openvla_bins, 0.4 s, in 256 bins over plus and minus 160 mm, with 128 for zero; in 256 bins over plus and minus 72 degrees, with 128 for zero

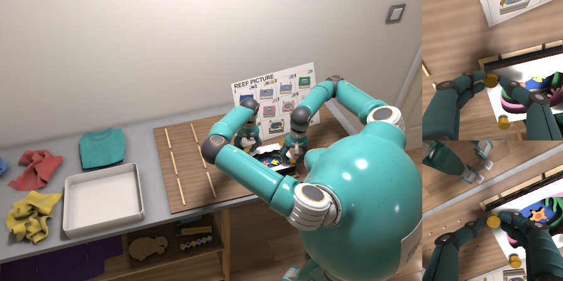R 339 80 1422, 5 72 69, -99 -5 12, 24, tips 0 -21 145, 12 18 145, -12 22 147. L 154 38 1474, 4 71 71, 100 0 -5, 23, tips 0 20 145, 12 -20 146, -12 -21 146. Base. Camera 1174, -4 -71 -71

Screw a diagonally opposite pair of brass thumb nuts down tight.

127 128 128 128 126 127 52 128 127 129 128 129 129 128 128 128 128 128 129 128 127 127 53 128 130 128 128 127 129 128 128 128 128 128 128
